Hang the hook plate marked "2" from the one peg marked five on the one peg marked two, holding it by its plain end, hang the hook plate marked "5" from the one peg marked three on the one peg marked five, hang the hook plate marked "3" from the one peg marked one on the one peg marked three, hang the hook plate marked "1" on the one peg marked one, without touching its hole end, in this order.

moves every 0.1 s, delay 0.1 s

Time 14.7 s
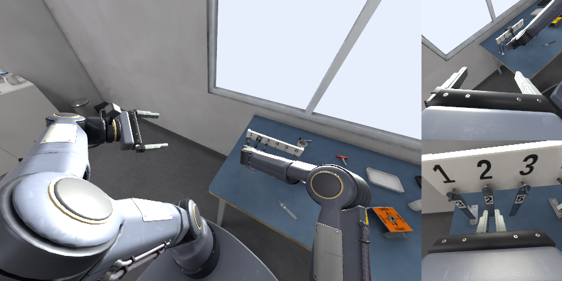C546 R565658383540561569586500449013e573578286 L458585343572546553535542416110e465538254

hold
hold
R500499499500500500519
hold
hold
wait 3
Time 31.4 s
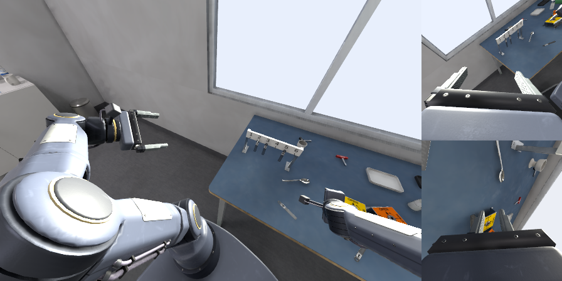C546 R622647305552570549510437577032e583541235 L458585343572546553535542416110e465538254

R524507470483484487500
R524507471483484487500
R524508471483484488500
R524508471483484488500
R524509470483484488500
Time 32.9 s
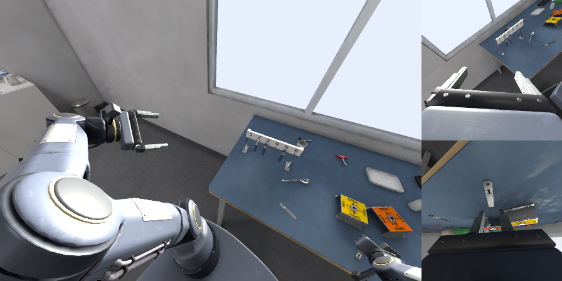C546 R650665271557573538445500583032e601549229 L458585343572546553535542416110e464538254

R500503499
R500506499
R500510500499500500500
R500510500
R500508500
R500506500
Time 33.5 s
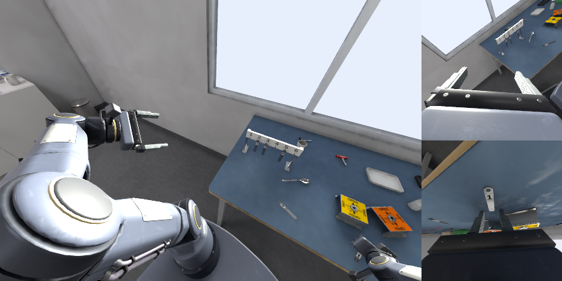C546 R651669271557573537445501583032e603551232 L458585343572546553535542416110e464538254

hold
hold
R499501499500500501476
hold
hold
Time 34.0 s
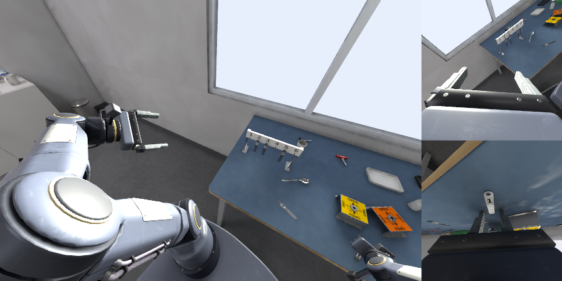C546 R651670271557573538445500583026e605552232 L458585343572546553535542416110e464538254

hold
R500501500
hold
hold
R500501500500500500504
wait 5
R499495500
R496488502
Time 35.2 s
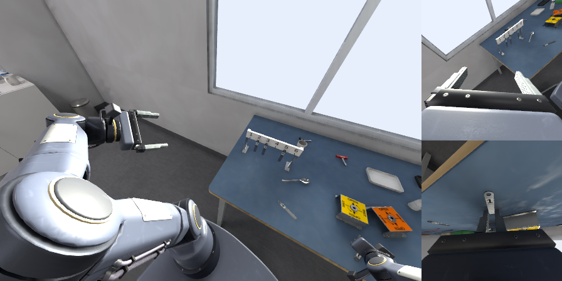C546 R651670272557573538445500583013e605552232 L458585343572546553535542416110e465538254

R486478509502502501500
R474473517505505503500
R465477527509510506500
R461484534514514509500
R462492534516517511500
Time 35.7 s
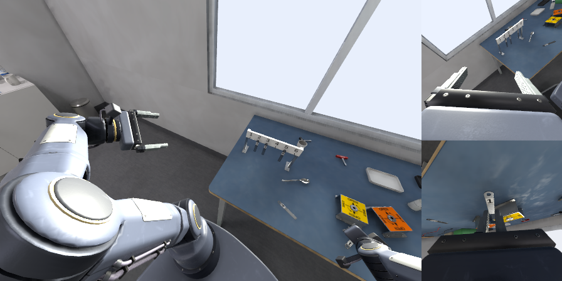C546 R639660280556573539454489588013e594545232 L458584343571546553535542416110e465538254

R464496531517517512500
R464498529517517512500
R461498529517517513500
R459498528516517513500
R459498525516517513500
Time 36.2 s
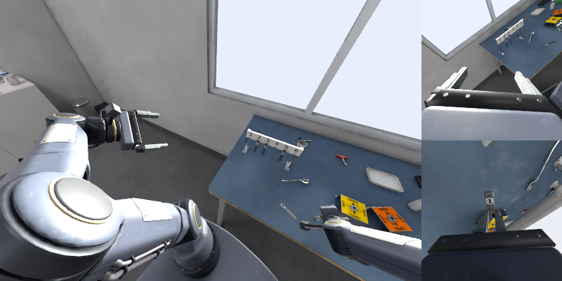C546 R620658296553573544489455589013e587544238 L458585343571546553535542416110e465538254

R458498522516517513500
R457498520516517514500
R458498518516517514500
R459498517516517514500
R461498517515517514500
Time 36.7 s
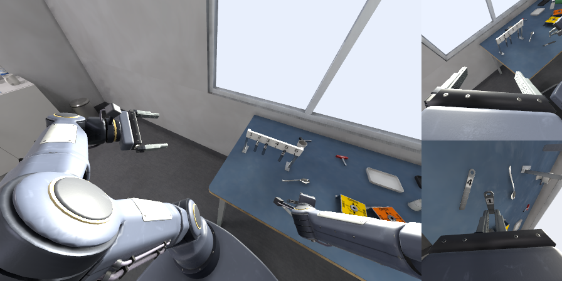C546 R598657307550572548528434570013e583545246 L458585343571546553535542416110e465538254

R464498519515517514500
R467498523515517515500
R469498526515517515500
R472498530515517515500
R474498533515517515500
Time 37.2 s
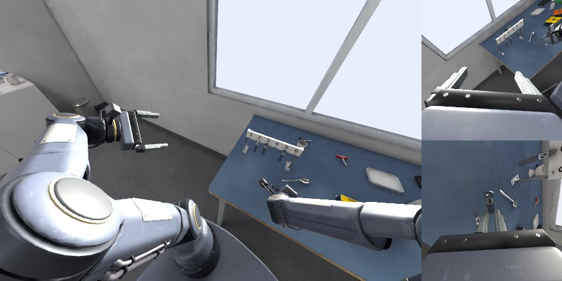C546 R580657319546572552563432538013e578547254 L458585343572546553535542416110e465538254

R476498535514516516500
R477498536514516516500
R478498538514516516500
R478498539514517516500
R478498539514517517500
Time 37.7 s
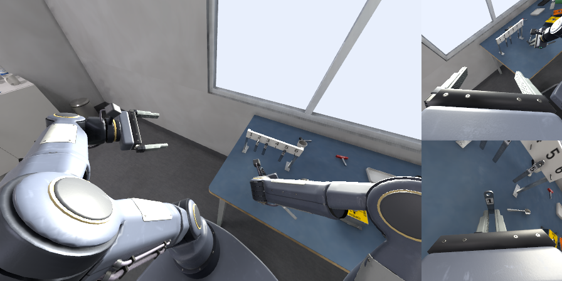C546 R568656338543571556586449500013e574553265 L458585343572546553535542416110e465538254

R478498537514516517500
R478498538514516517500
R478497539513516517500
R478497544513516517500
R478497549512515516500
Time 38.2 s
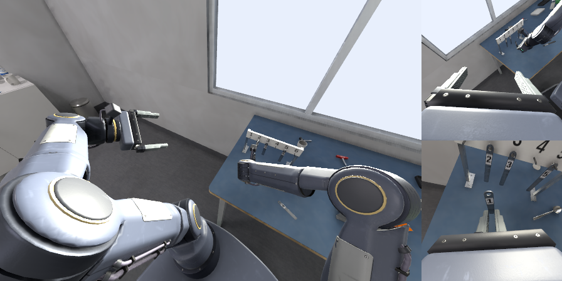C546 R555655361539569561591484461013e569564277 L458585343572546553535542416110e465538254

R483498550509511512500
R490498545506506508500
R498498533
R504498521502501501500
R504498509
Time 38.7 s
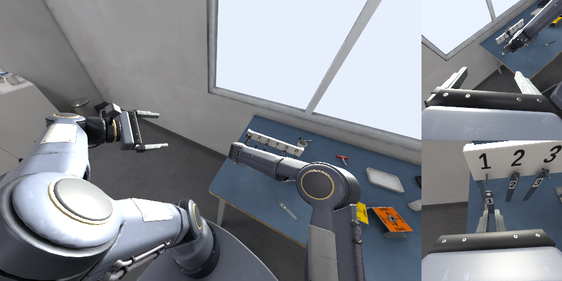C546 R551655381537569563586500449013e565576286 L458585343572546553535542416110e465538254

hold
hold
hold
R502499501
R504499504
R505500507
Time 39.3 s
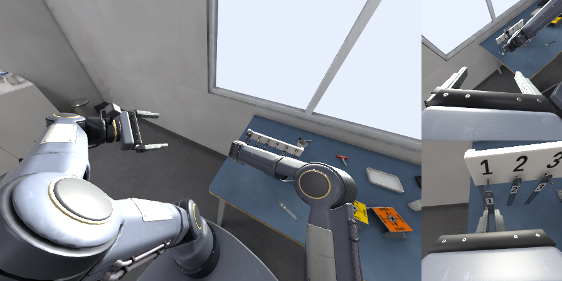C546 R551655382537568563586500449013e565576286 L458585343572546553535542416110e465538254

R505501507
R505502507
R504501505
R503500503
R501500500
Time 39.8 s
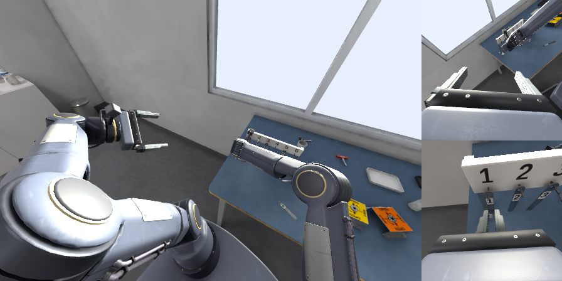C546 R554656386537568563586500449013e565579288 L458585343572546553535542416110e465538254

hold
hold
R500499499500500500519
hold
hold
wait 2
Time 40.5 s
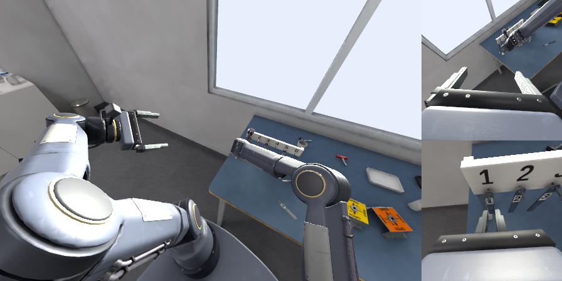C546 R554656386537568563586500449023e565580288 L458585343572546553535542416110e465538254

hold
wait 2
R496499493
R492498486
R486494474
R482488466
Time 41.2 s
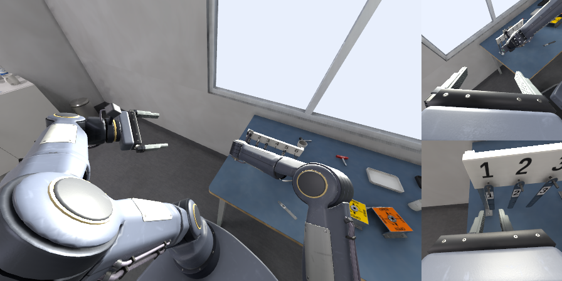C546 R552656383537568563586500449032e565578287 L458585343572546553535542416110e465538254

R480479464
R481473468
R486477477
R491485485
R497493492
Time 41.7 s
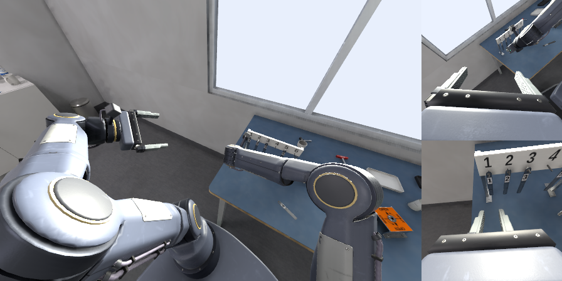C546 R543646368537568563586500449032e564565279 L458585343572546553535542416110e465538254

R499497496
hold
hold
hold
hold
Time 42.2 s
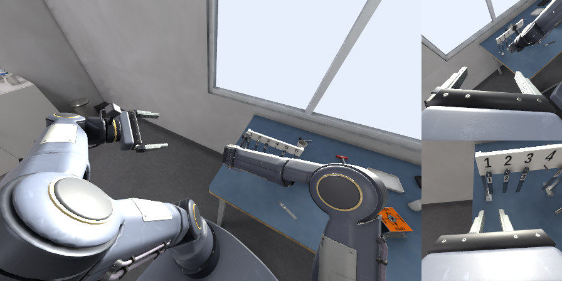C546 R543645367537568563586500449032e563564278 L458585343572546553535542416110e465538254

hold
hold
hold
hold
hold
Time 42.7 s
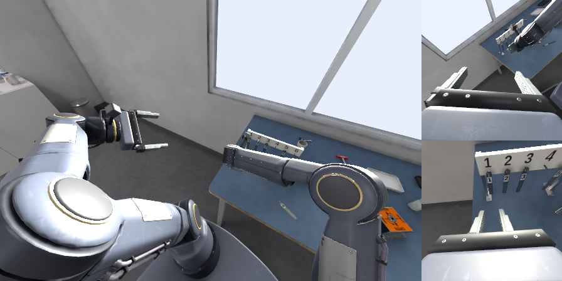C546 R543645367537568563586500449032e563564278 L458585343572546553535542416110e465538254

done
